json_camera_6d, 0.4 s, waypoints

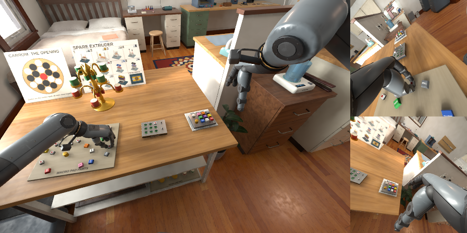R 183 -70 433, 0 70 72, 7 -72 69, 96, tips 17 -13 122, 29 106 124, 6 107 125, -18 107 121. L -311 132 676, 5 69 72, -89 36 -29, 1, tips 17 -33 124, 24 -57 126, 6 -44 75, -13 -40 66. Camera 1405, 0 -69 -72
{"right": {"position": [0.183, -0.070, 0.433], "rotation": [-0.998, -0.049, 0.046, 0.067, -0.717, 0.694], "gripper": 0.096, "thumb": [0.017, -0.013, 0.122], "index": [0.029, 0.106, 0.124], "middle": [0.006, 0.107, 0.125], "ring": [-0.018, 0.107, 0.121]}, "left": {"position": [-0.311, 0.132, 0.676], "rotation": [0.463, 0.623, -0.630, -0.885, 0.362, -0.293], "gripper": 0.001, "thumb": [0.017, -0.033, 0.124], "index": [0.024, -0.057, 0.126], "middle": [0.006, -0.044, 0.075], "ring": [-0.013, -0.040, 0.066]}}

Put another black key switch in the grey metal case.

{"right": {"position": [0.183, -0.070, 0.433], "rotation": [-0.998, -0.048, 0.046, 0.067, -0.717, 0.694], "gripper": 0.096, "thumb": [0.017, -0.013, 0.122], "index": [0.029, 0.106, 0.124], "middle": [0.006, 0.107, 0.125], "ring": [-0.018, 0.107, 0.121]}, "left": {"position": [-0.311, 0.128, 0.672], "rotation": [0.463, 0.623, -0.630, -0.885, 0.361, -0.293], "gripper": 0.000, "thumb": [0.017, -0.035, 0.124], "index": [0.024, -0.055, 0.124], "middle": [0.006, -0.044, 0.072], "ring": [-0.013, -0.040, 0.064]}}
